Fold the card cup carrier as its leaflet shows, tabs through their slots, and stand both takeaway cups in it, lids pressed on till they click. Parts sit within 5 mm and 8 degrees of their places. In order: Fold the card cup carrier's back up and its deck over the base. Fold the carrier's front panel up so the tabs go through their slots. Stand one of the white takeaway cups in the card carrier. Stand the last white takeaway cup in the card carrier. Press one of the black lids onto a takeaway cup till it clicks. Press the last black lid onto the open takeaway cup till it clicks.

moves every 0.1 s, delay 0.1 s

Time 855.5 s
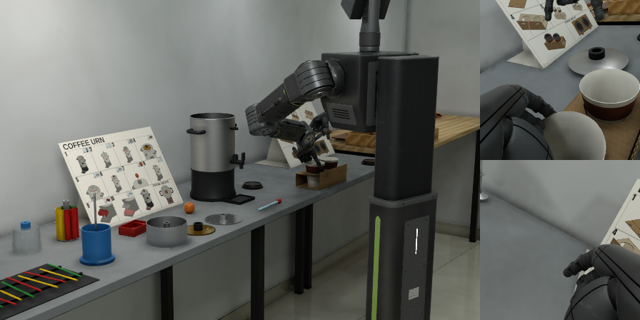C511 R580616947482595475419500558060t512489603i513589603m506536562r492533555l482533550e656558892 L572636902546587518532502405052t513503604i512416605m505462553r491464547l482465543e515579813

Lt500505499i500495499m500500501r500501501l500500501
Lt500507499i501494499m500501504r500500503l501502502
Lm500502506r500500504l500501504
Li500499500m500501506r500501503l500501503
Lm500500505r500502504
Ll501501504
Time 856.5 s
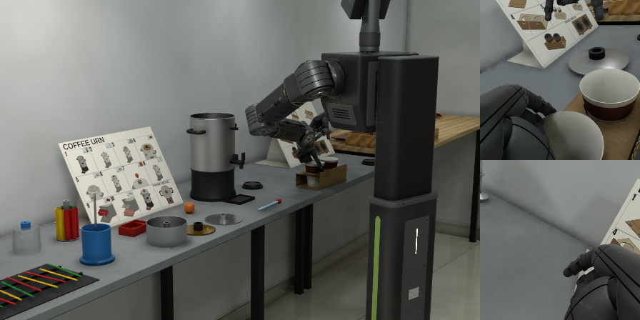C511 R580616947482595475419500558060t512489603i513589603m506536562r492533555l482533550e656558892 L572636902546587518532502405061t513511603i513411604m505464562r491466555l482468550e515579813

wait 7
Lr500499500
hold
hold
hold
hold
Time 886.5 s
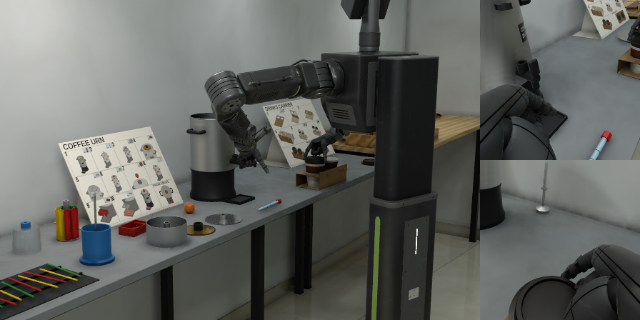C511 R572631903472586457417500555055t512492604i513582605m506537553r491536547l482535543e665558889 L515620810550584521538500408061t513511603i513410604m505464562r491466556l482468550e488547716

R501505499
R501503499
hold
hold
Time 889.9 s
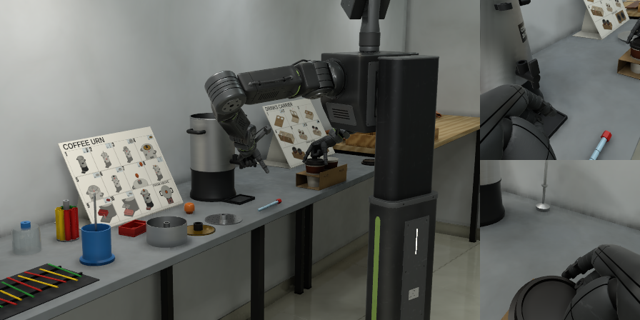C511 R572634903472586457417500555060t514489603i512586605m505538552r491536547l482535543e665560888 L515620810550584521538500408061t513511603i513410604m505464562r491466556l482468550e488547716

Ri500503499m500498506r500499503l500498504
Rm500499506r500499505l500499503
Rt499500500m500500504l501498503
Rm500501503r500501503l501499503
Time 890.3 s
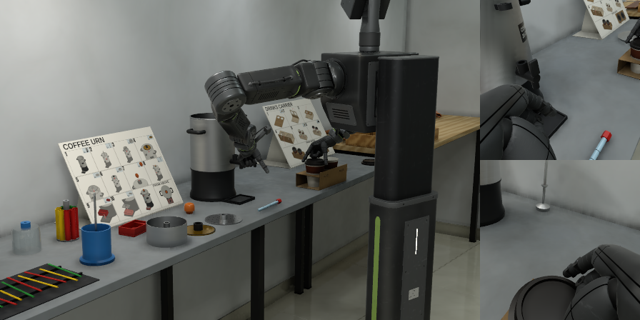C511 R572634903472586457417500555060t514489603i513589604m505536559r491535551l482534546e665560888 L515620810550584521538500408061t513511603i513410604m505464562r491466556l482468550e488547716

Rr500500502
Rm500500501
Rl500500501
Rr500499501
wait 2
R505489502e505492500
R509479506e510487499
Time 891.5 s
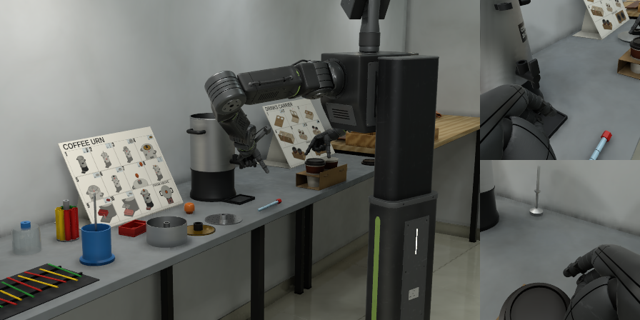C511 R576626906470586458419500558061t513489603i513589604m505537562r491534555l482533550e669555888 L515620810550584521538500408061t513511603i513410604m505464562r491466556l482468550e488547716

R532489526500522500500
R533492527500524500500
R534495527500524500500
R534497528500524501500
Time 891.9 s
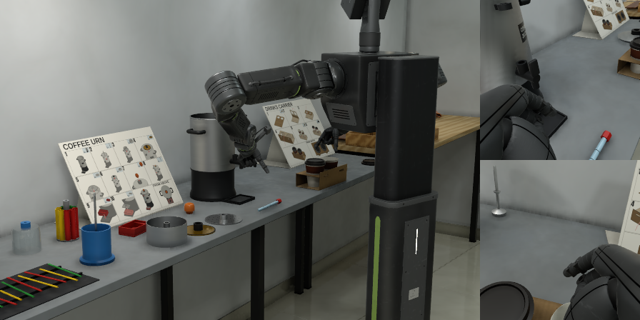C511 R587622916460586468437500578061t513489603i513589604m505537562r491534555l482533550e679549883 L515620810550584521538500408061t513511603i513410604m505464562r491466556l482468550e488547716

R534500529500524501500
R534503530500524501500
R533507530500524501500
R533511530500525501500
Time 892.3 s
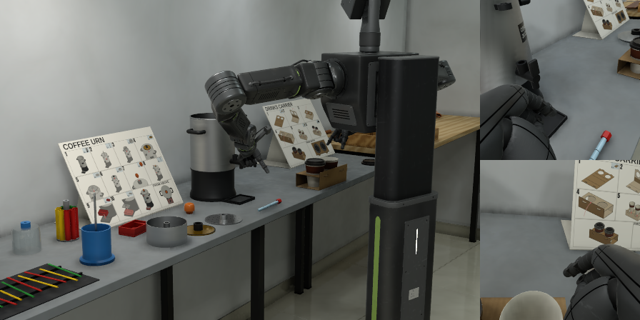C511 R597622926452585479460500592061t513489603i513589604m505537562r491534555l482533550e684549879 L515620810550584521538500408061t513511603i513410604m505464562r491466556l482468550e488547716

R532515530500525501500
R531518529500525501500
R529521529500524501500
R527524528500524501500
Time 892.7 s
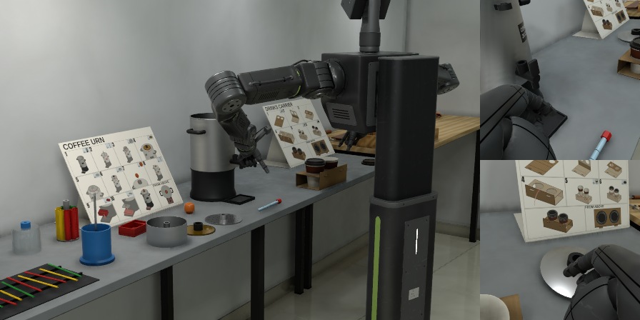C511 R606626935448585491484500599061t513489603i513589604m505537562r491534555l482533550e686552878 L515620810550584521538500408061t513511603i513410604m505464562r491466556l482468550e488547716

R527527528501524500500
R526529527501525500500e489517504
R525530527501525501500
R523530525501523501500
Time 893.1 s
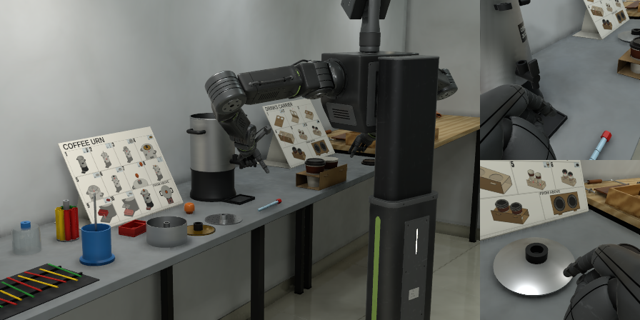C511 R615635945447585505511500599061t513489603i513589604m505537562r491534555l482533550e684557878 L515620810550584521538500408061t513511603i513410604m505464562r491466556l482468550e488547716

R517522517501517501500
hold
R503503502500504500500
hold
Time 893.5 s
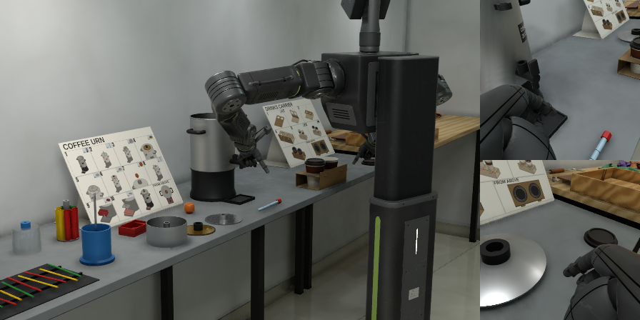C511 R621643952448584517531500595061t513489603i513589604m505537562r491534555l482533550e680563880 L515620810550584521538500408061t513511603i513410604m505464562r491466556l482468550e488547716

hold
hold
hold
hold
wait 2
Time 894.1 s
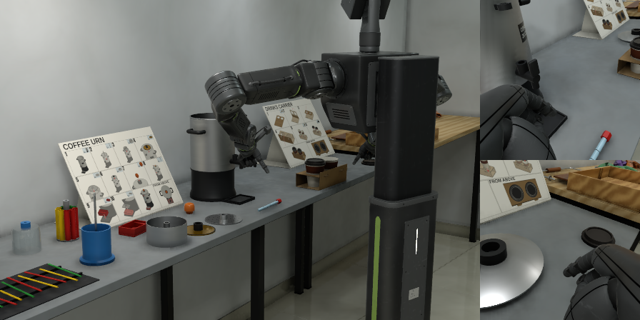C511 R622643952449584517532500595061t513489603i513589604m505537562r491534555l482533550e680563880 L515620810550584521538500408061t513511603i513410604m505464562r491466556l482468550e488547716

R499499500
hold
hold
R500500499
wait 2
B501497500
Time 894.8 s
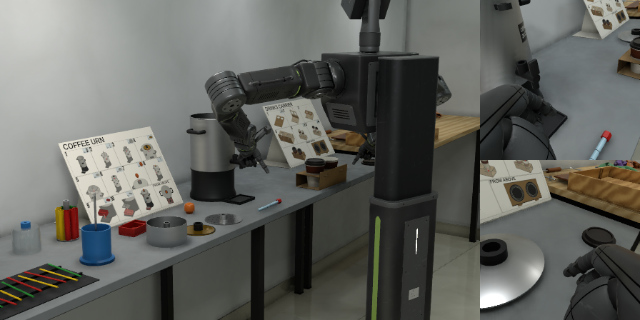C511 R621643953449584517532500595061t513489603i513589604m505537562r491534555l482533550e680563880 L515620810550584521538500408061t513511603i513410604m505464562r491466556l482468550e488547716

B503488500
B506476500
B509463499
B512453499
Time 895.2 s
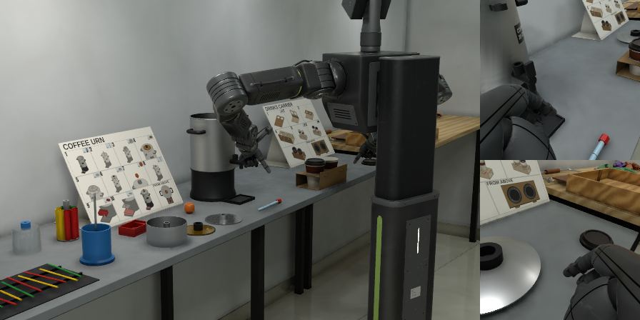C511 R624642956449584518532500595061t513489603i513589604m505537562r491534555l482533550e683563884 L518620813551584521538500408061t513511603i513410604m505464562r491466556l482468550e491547720

B514446499
B515442499
B515440499
B514442500
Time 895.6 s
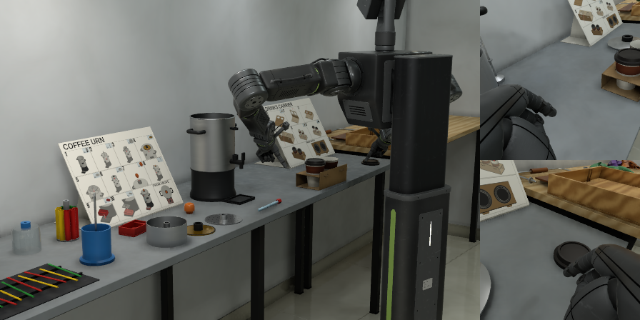C511 R640643975449584517532500595061t513489603i513589604m505537562r491534555l482533550e698563902 L534620833550584521538500407061t513511603i513410604m505464562r491466556l482468550e505547738

B513446500
R500498498 B512454499
B509464499
B506475500
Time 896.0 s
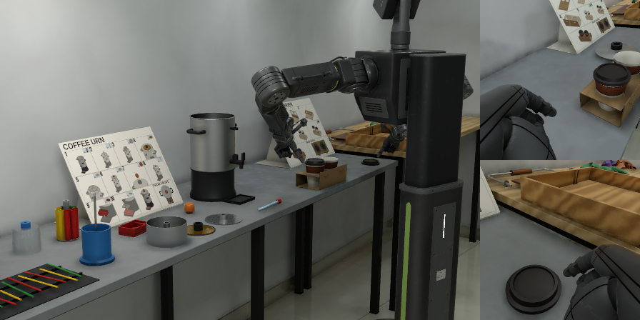C511 R656644993448584517532501595061t513489603i513589604m505537562r491534555l482533550e714563920 L550620852550584521538500407061t513511603i513410604m505464562r491466556l482468550e521547757

B503488500
hold
hold
hold
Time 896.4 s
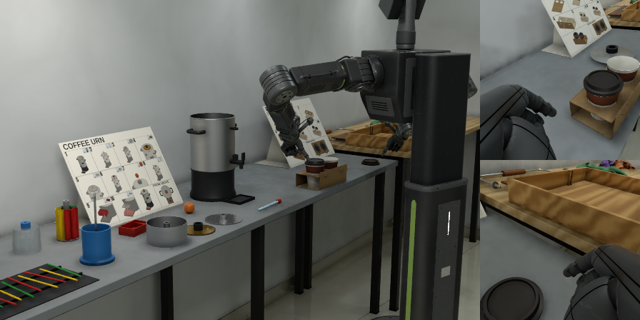C511 R660643998449584517532500595061t513489603i513589604m505537562r491534555l482533550e718563925 L554620856550584521538500407061t513511603i513410604m505464562r491466556l482468550e526547762

hold
hold
hold
hold
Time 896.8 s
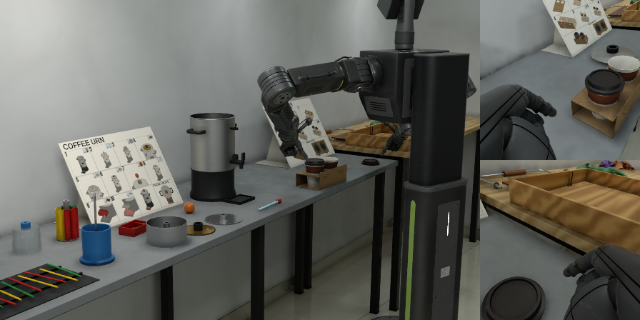C511 R660643998449584517532500595061t513489603i513589604m505537562r491534555l482533550e718563925 L554620857550584521538500407061t513511603i513410604m505464562r491466556l482468550e525547762

hold
R491506506
R483514514
R475520519500499500500
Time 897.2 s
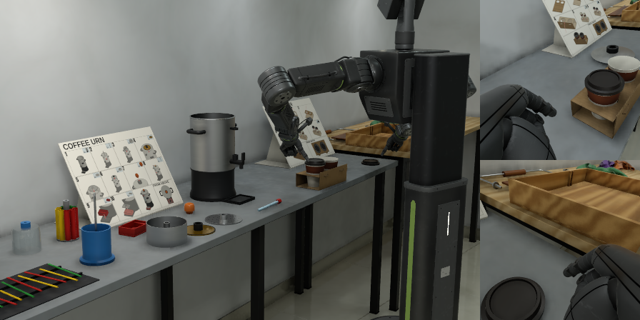C511 R660643998449584517532500595061t513489603i513589604m505537562r491534555l482533550e718563925 L553620856550584521538500407061t513511603i513410604m505464562r491466556l482468550e525547762

R474521520
R477520516501499500500
R483518511
R488516506
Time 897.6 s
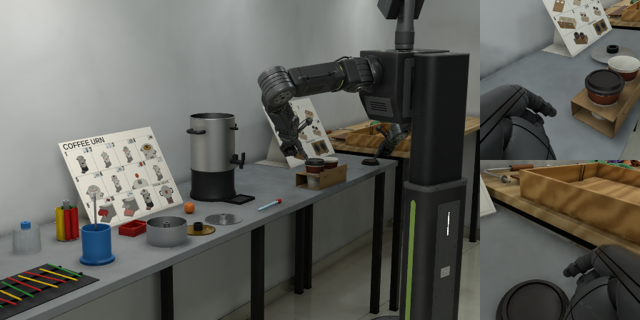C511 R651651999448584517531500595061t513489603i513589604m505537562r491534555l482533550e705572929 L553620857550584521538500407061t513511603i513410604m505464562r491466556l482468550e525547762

R492514503
R495510501
hold
hold
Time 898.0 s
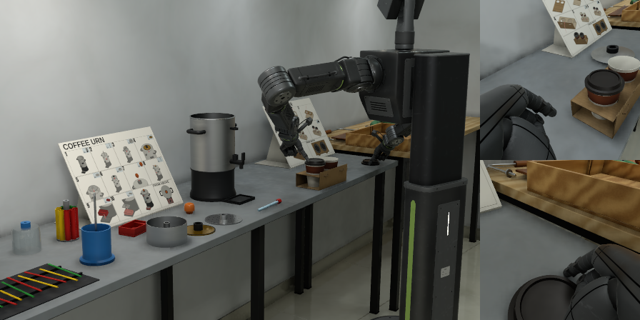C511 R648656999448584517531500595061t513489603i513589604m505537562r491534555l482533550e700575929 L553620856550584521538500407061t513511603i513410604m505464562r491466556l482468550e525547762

Rt500503501i500497501
Rt500508501i500492501
Rt500511501i500489501
Rt499512501i500488501
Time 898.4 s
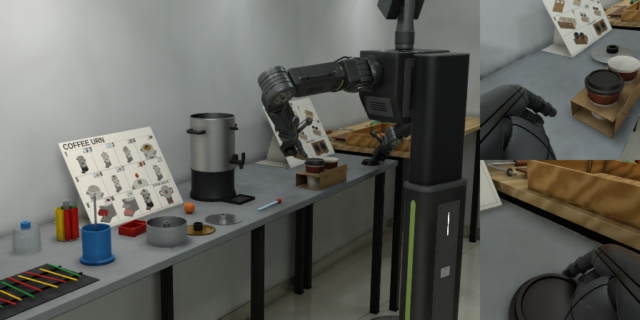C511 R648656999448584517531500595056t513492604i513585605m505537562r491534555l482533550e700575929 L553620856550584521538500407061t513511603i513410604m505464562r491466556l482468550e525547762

R501500500t499506502i500495502
Rt499509502i500489503m500500498r500500498l500501498
Rt499512503i500487503m500500497l501500498
Rr500500497l501500498
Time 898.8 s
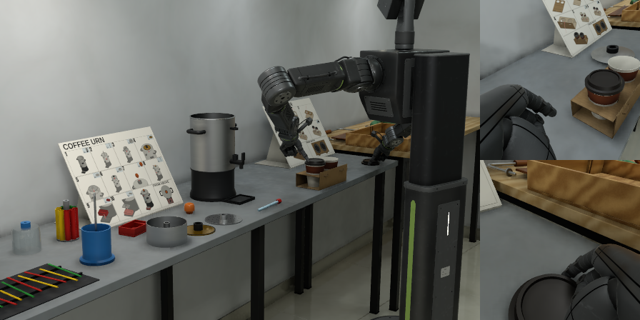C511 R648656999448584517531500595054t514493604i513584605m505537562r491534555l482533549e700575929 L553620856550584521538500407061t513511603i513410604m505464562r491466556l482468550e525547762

Rt499513502m500500497l501500498
Rr500500498
hold
Rm500500497r500500498l500500498
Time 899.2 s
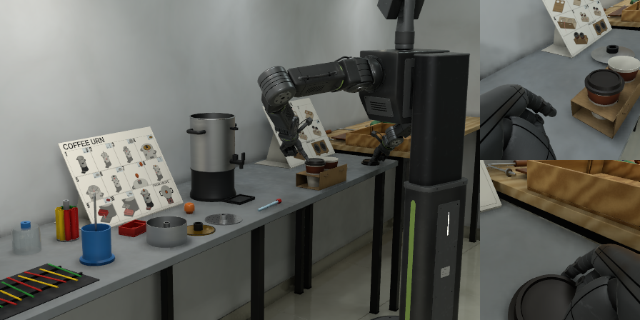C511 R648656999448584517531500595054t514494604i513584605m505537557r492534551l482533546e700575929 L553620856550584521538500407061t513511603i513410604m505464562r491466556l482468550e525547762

hold
R500498499
R500493499m500500498r500501498l500501498
R497487494500498500500
R493481486500495500500
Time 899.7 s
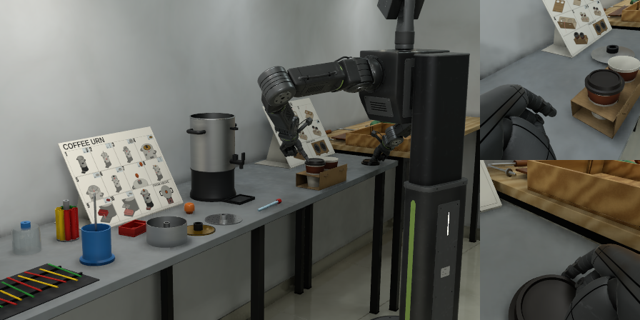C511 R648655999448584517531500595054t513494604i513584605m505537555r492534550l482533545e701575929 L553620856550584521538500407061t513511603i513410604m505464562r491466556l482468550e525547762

R489478476500491500500m500501499r500501499l500501499e519481501
R484475469500488500500
R480473462500485500500
R477471457500483500500
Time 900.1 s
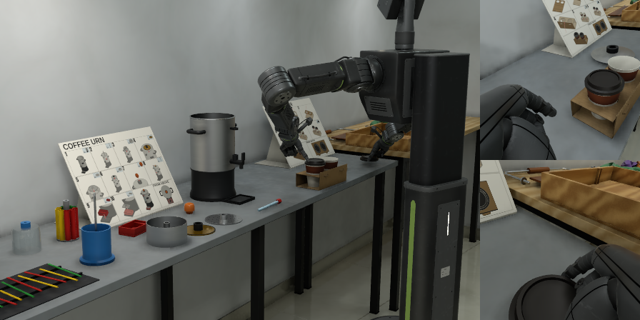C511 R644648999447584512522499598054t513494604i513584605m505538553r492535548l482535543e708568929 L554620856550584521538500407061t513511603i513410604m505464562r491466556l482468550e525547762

R475469453500481501500r500501499
R474468450499480501500
R473468449499479501500
R472470448499479500500
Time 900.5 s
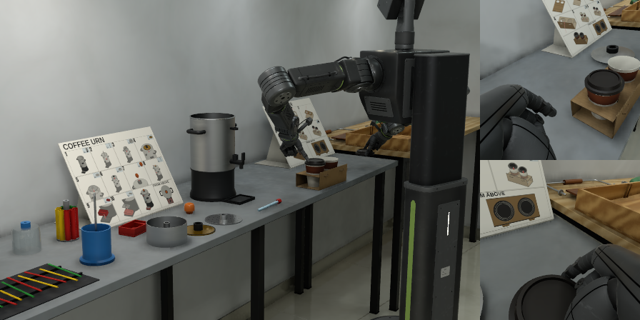C511 R636638984446584501501499600054t513494604i513584605m505538553r492536547l482535543e715562927 L554620856550584521538500407061t513511603i513410604m505464562r491466556l482468550e525547762

R471470448500479500500
R471472447500478500500e505484501
R470474446499478501500
R470476446499477501500
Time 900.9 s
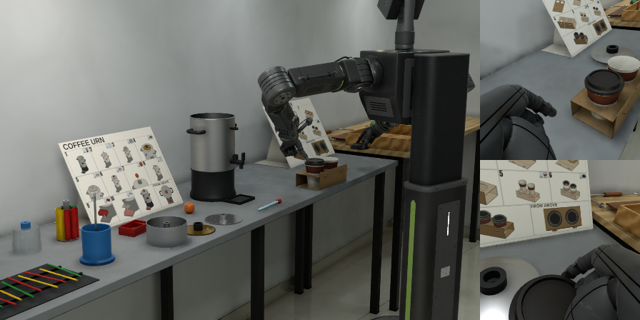C511 R627630969447584490481499598054t513494604i513584605m505538553r492536547l482535543e717558927 L553620856550584521538500407061t513511603i513410604m505464562r491466556l482468550e525547762

R469480445499477500500
R468485446500476500500
R467492447500476500500
R468499449499477501500
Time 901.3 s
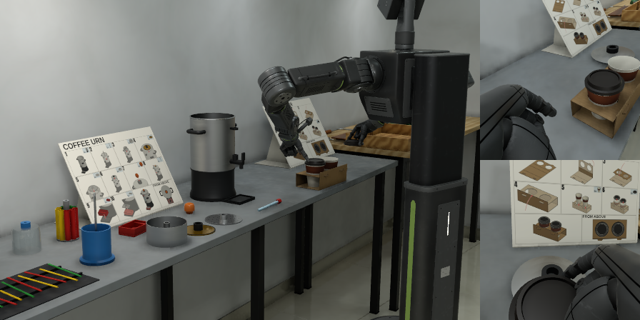C511 R617623951451584477457500590054t513494604i513584605m505538553r492536547l482535543e716555928 L553620856550584521538500407061t513511603i513410604m505464562r491466556l482468550e525547762

R470505452499478501500e476504512
R473509457500480500500t501512502e474505512
R479508466500484500500e477504510
R488505480e486502506
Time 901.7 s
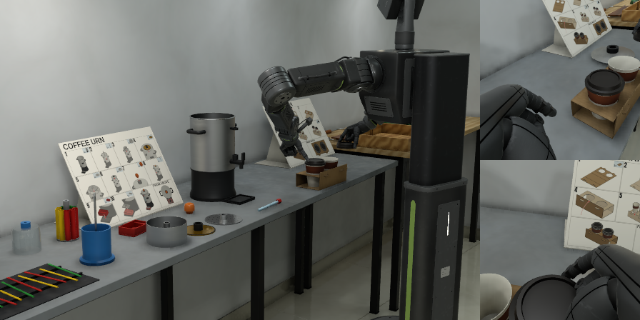C511 R607624935458584465436500577054t513494604i513584605m505538553r492536547l482535543e709557932 L553620856550584521538500407061t513511603i513410604m505464562r491466556l482468550e525547762

R495502490
hold
hold
hold
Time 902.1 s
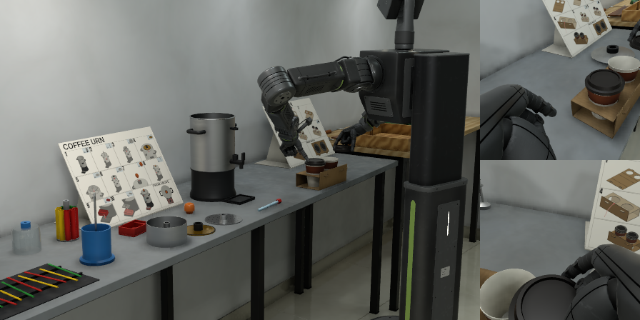C511 R604625930461584462430500571054t513494604i512584605m505538553r492536547l482535543e706558933 L553620856550584521538500407061t513511603i513410604m505464562r491466556l482468550e525547762

R487501493
R474503487
R464505481
R462506480
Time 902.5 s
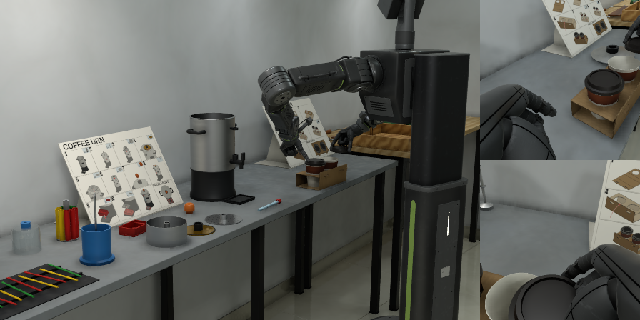C511 R597626927461584462430500571054t513494604i512584605m505538553r492536547l482535543e700561935 L553620856550584521538500407061t513511603i513410604m505464562r491466556l482468550e525547762

R469510484
R479514489
R490514494
R497511497
